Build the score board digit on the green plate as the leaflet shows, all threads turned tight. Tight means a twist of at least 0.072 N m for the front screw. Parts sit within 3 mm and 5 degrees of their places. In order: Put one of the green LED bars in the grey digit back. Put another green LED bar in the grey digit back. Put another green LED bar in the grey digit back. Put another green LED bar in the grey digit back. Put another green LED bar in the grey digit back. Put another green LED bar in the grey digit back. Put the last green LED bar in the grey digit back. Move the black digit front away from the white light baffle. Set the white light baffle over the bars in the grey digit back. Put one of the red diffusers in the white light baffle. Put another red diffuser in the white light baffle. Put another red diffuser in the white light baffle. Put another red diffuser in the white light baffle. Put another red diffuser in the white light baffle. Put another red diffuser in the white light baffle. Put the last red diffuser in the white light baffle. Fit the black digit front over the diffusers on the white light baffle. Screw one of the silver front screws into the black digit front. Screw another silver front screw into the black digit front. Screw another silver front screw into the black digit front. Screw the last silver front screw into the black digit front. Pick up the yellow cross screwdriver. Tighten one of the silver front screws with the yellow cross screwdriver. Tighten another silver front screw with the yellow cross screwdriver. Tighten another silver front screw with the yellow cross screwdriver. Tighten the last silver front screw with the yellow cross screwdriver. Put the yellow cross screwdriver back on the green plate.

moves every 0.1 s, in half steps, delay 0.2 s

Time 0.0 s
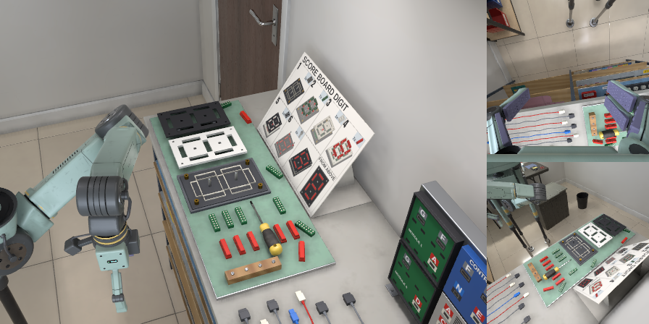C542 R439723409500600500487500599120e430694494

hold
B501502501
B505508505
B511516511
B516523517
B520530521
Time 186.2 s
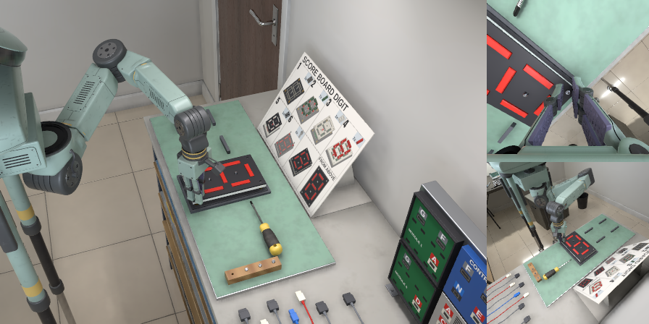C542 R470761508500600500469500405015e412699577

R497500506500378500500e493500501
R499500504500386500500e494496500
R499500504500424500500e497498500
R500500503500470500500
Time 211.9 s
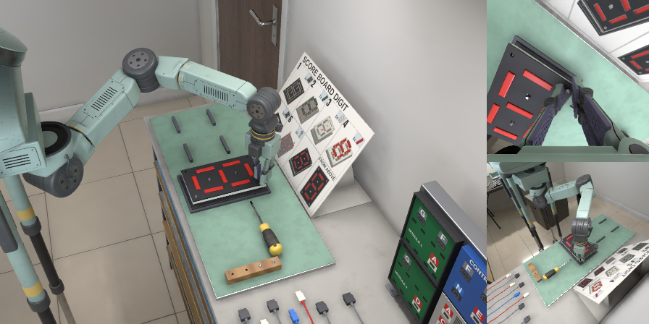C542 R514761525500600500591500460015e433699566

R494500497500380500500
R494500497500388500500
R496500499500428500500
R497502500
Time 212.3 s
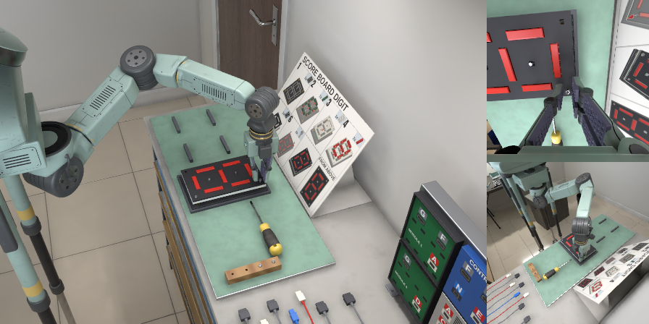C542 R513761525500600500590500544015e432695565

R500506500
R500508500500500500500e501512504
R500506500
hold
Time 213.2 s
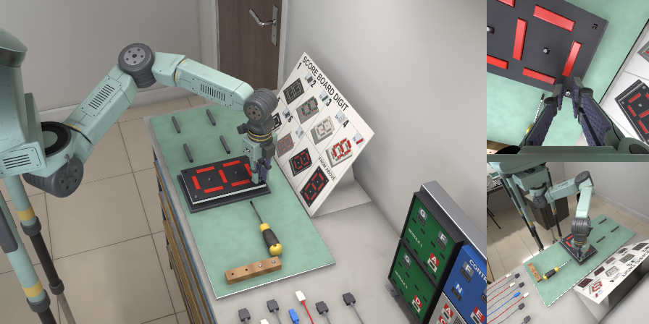C542 R512761525500600500578500562013e431695565

R507498501500616500500
R507498501500620500500
R507498499500620500500
R506498497500622500500
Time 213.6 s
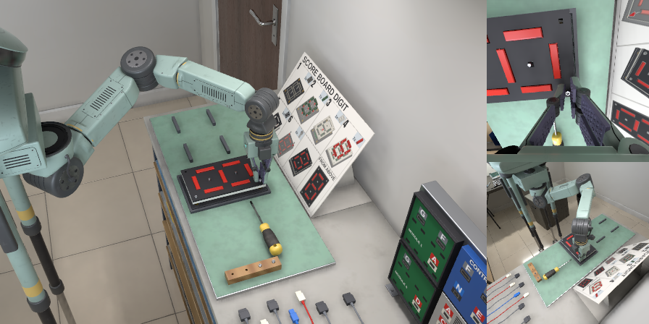C542 R513761526500600500600500501008e433701566

R506498494500622500500
R506498494500622500500
R503498494500622500500
R501498493500622500500
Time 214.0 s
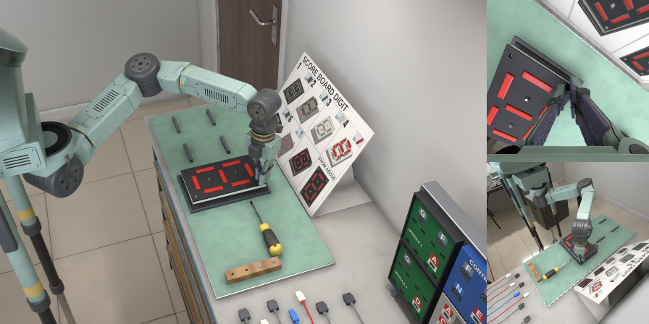C542 R515761525500600500565500424008e435705567

R501498493500622500500
R499498493499620501500
R497498494499620501500
R496498493500622500500
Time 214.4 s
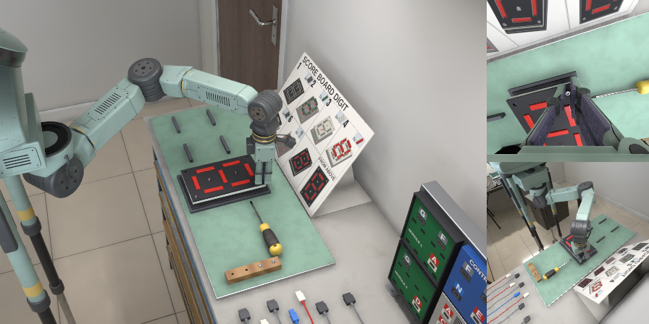C542 R515762524500600501483501401008e436709567

R494498494500622500500
R494498497500622500500
R493498499500620500500
R494498500500622500500
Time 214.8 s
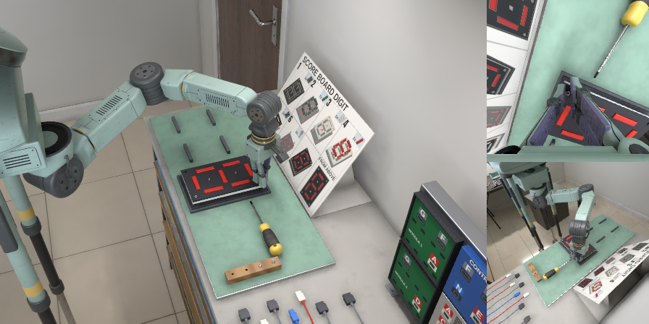C542 R514762522500600500414500449008e436712568

R493498501501620501500e504520501
R494498503501614501510
R496498501500576500507
R497498500500528500500
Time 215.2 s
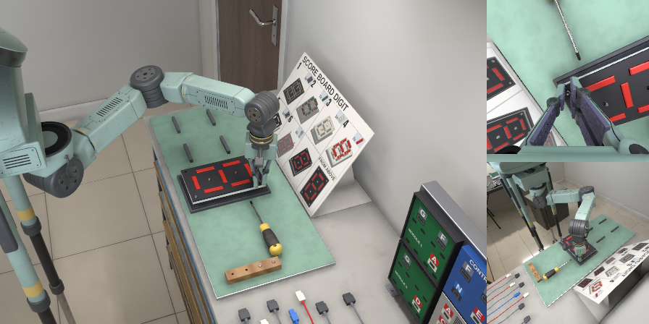C542 R513762523500600500406500534008e436716568

R500500500
R501500499500492500500
R504500499500450500500
R504500499500406500500
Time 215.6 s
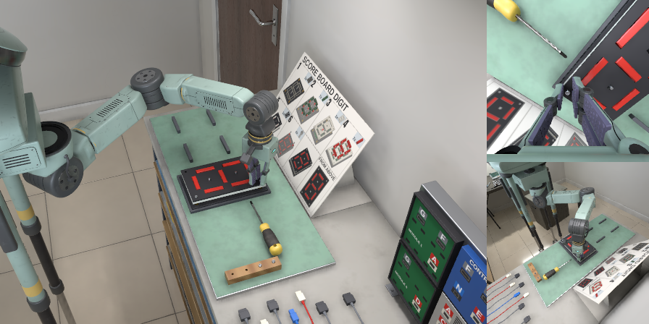C542 R513761523500600500416500554015e436716568

R506500500500384500500
R506500500500378500500
R507500501500378500500
R507500501500378500500
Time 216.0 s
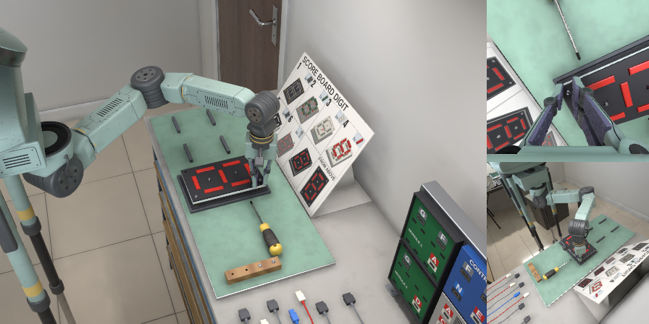C542 R514761523500600500400500491015e437714568

R506500503500378500500
R503500506499378499500
R501500507499380499500
R501498507500380500500
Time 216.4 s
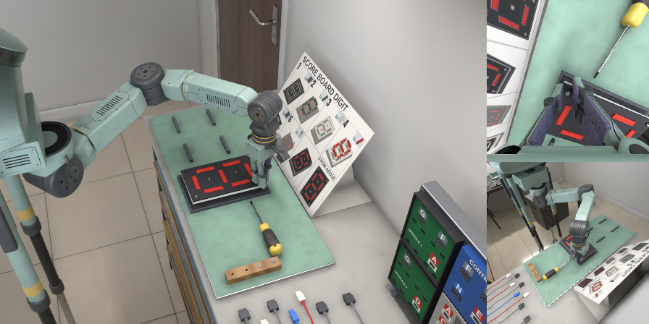C542 R515761523500600500444500417015e437710567

R500498506500378500500e494486500
R500500506500376500500
R497500506500378500500
R496500507500378500500
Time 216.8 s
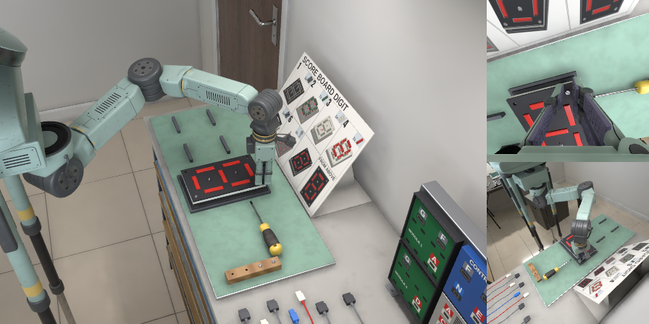C542 R515761524500600500527500404015e435707567

R494500506500380500500
R493500504500380500500
R493500501500378500500
R494500500500378500500
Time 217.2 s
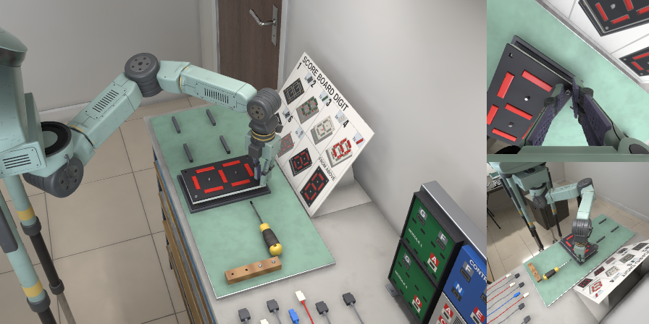C542 R514761525500600500591500459015e433702567

R494500497500380500500e493478496
R494500497500386500500
R496500499500428500500
R497498500500470500500
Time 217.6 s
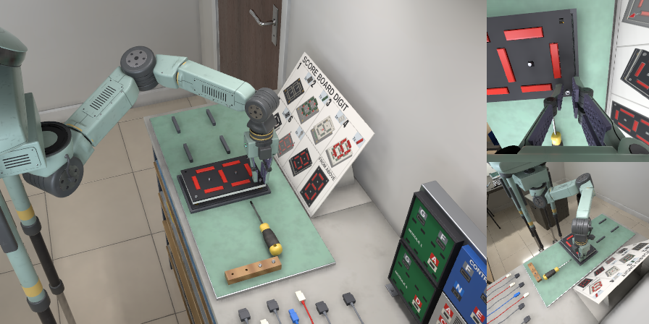C542 R513761525500600500590500543015e432697565

R500500500
hold
hold
hold
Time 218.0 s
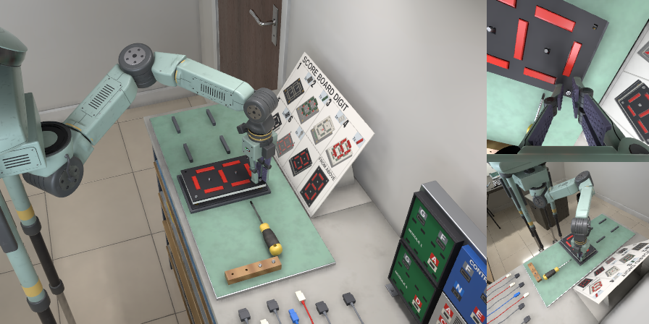C542 R512761525500600500578500562015e432695565

R500500500500500500485
hold
hold
hold
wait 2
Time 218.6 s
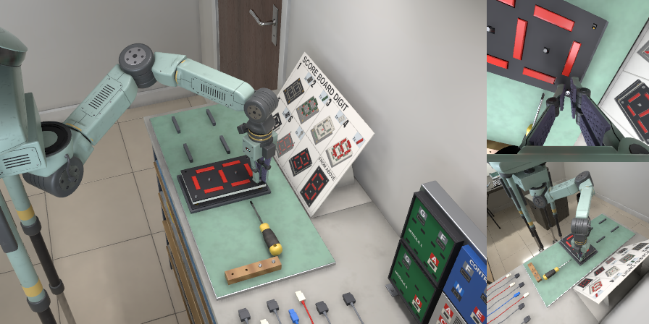C542 R512761525500600500578500562009e432696565

R501500501500526500500
R504500501500572500500
R504500501500608500500
R506500500500620500500
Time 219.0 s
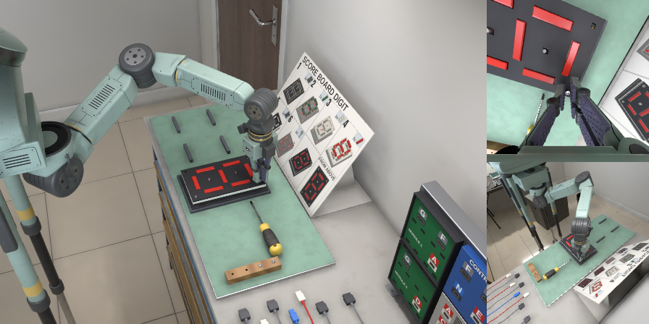C542 R513761525500600500586500551008e432697566

R507500499500620500500
R507500499500622500500
R506500497500622500500
R504500496500620500500
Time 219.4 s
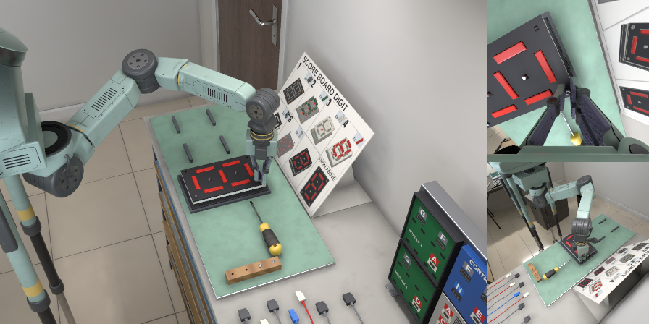C542 R514761526500600500595500469008e434703567

R503500494500622500500
R503500494500620500500
R501500493499622501500
R501500493499622501500
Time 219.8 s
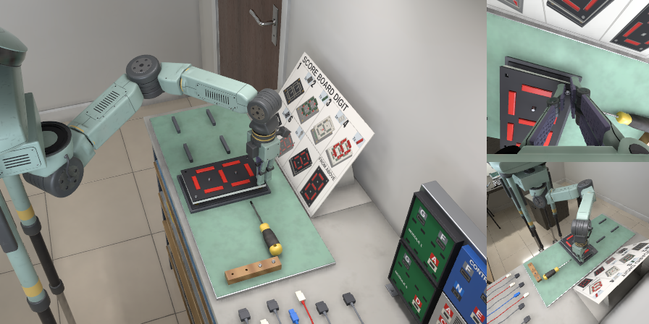C542 R515761525500600500537500407008e435707567

R499500493500624500500
R497498494500622500500e501524504
R497498494500620500500
R494498494500622500500
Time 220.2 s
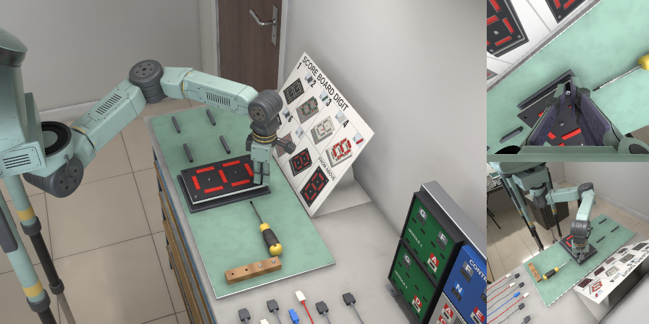C542 R515761523500600500452500412008e437711567

R494498497500620500500
R494498497500622500500
R493498499500620500500
R494498500500624500500
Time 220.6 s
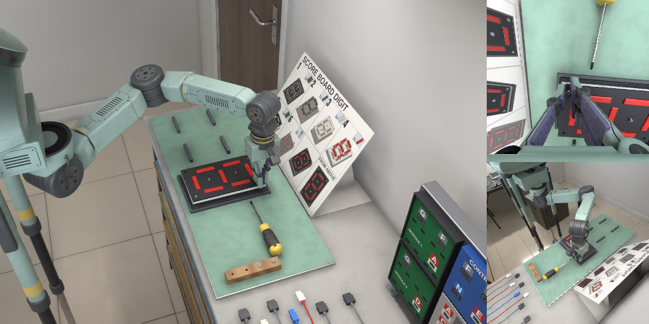C542 R514761522500600500402500480008e436714568

R496498501501596501510
R497498500501546501507
hold
R500502500
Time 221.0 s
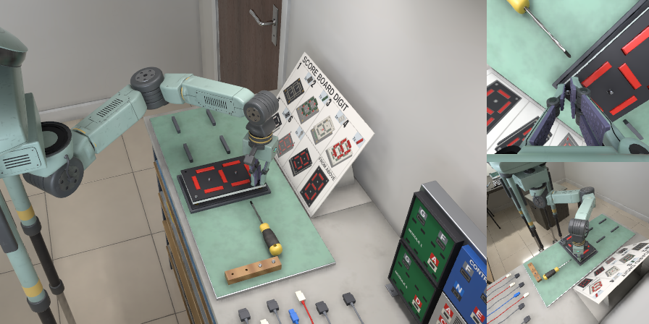C542 R513761523500600500415500552012e436716568

R503502500500474500500
R504500499500428500500
R504500499499394499500
R506500500499378499500
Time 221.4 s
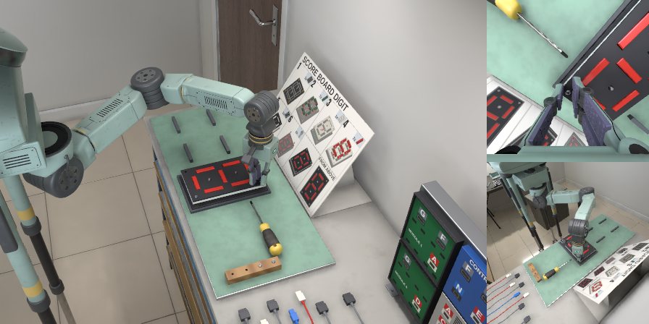C542 R513761523500600500409500542015e437715568

R507500501500376500500e504494496
R507500501500380500500
R506500503500382500500
R503500506500380500500
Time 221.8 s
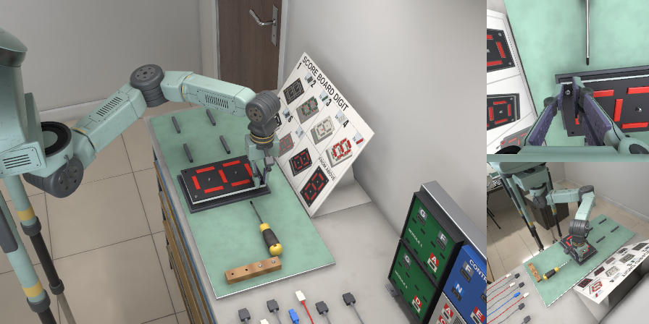C542 R514761522500600500409500458015e437713567

R503498506500378500500
R501500507500378500500
R501500507499380499500
R500500506499380499500
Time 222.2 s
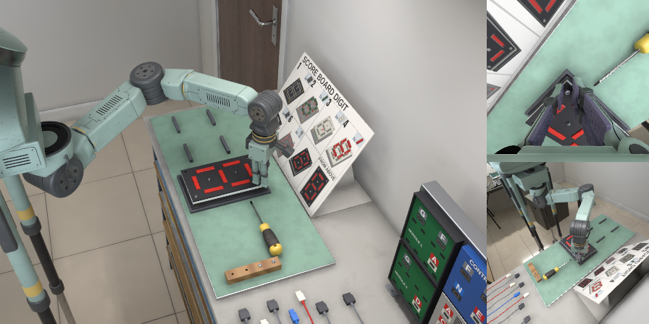C542 R515761524500600500473500404015e436710567

R497500506500378500500
R497500506500376500500
R496500507500378500500
R494500506500378500500
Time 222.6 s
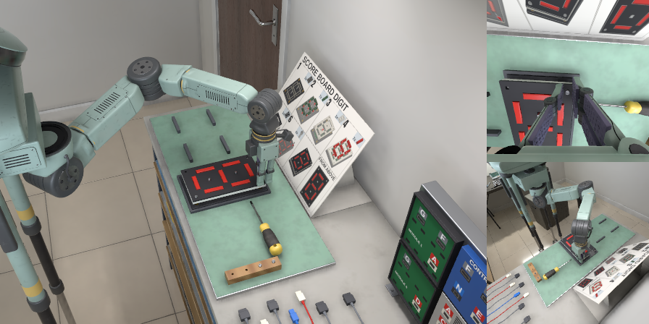C542 R515761525500600500557500418015e435705567

R493498501500380500500
R494500500500378500500e492478497
R493500499500378500500
R493500499500378500500
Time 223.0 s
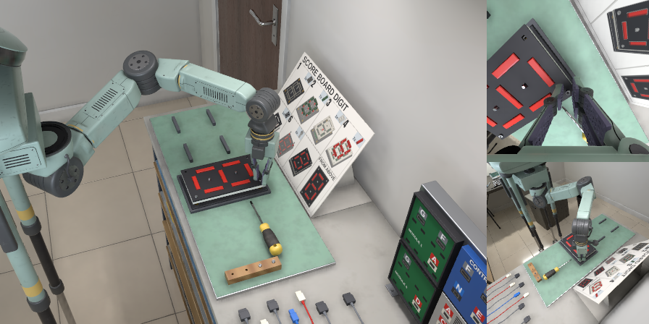C542 R514761526500600500600500491015e433700566

R494498497500404500500
R499500499500452500500
hold
hold
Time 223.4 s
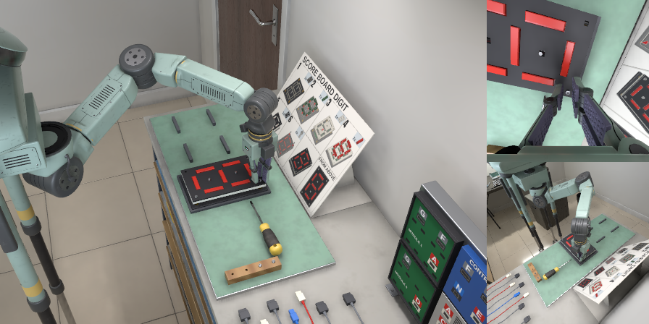C542 R512761525500600500579500561015e431695565

hold
R500500500500500500485
hold
hold
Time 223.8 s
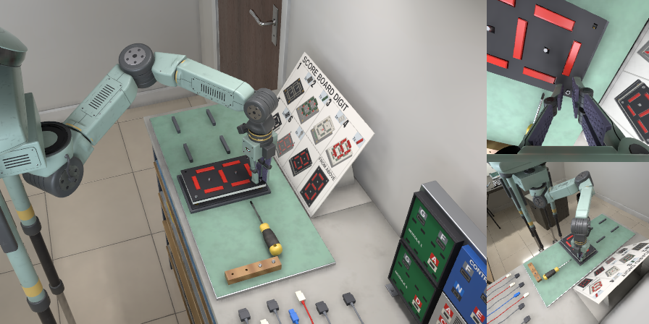C542 R512761525500600500578500563014e432695565

hold
hold
hold
R501500501500528500500
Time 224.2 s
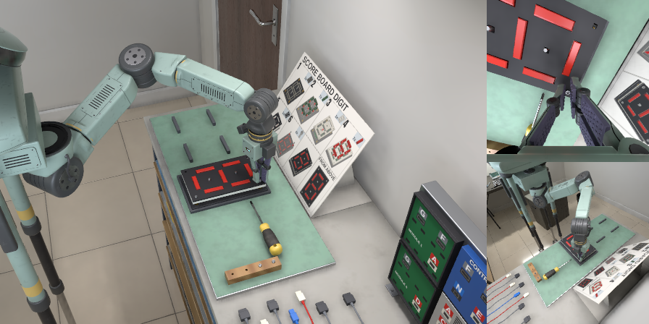C542 R512761525500600500578500563008e432695565

R503500503500574500500
R506500503500608500500
R507500501500620500500
R506500500500620500500
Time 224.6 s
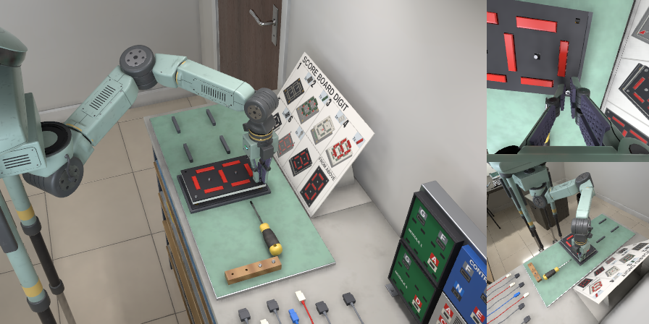C542 R513761525500600500597500523008e432699566

R507498499500622500500e510530504
R506498497500622500500
R506498494500622500500
R504498496500620500500
